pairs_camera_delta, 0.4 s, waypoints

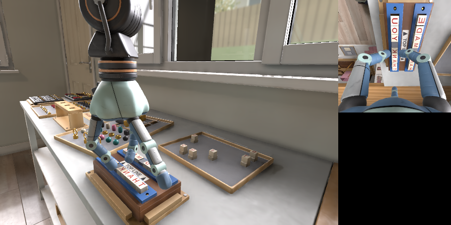R -84 90 328, -1 97 26, 97 -5 23, 85, tips 0 -19 147, 17 10 146, -97 56 127. Base. Camera 1003, 2 -97 -25

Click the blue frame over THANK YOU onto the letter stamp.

position x=-1 y=-31 z=-5 grip=+33 thumb thumb_x=+0 thumb_y=-52 thumb_z=+0 index index_x=+45 index_y=+26 index_z=+0 middle middle_x=+35 middle_y=-21 middle_z=+19
